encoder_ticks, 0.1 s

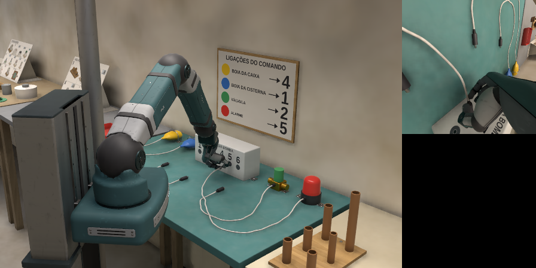R joints -74 57 84 4 -86, 278 646 42, 70 25 -67, -66 60 -46, 6, tips 18 31 107, 18 61 108, 6 43 74. Torso joints 653. Base. Camera 362 -1033 757, -10 94 -32, 99 10 0
1205,2693,2999,2095,1067,6,18,31,107,18,61,108,6,43,74,653,0,0,2048

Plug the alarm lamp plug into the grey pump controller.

1206,2692,2998,2097,1066,2,18,33,106,19,56,108,6,44,74,653,0,0,2048
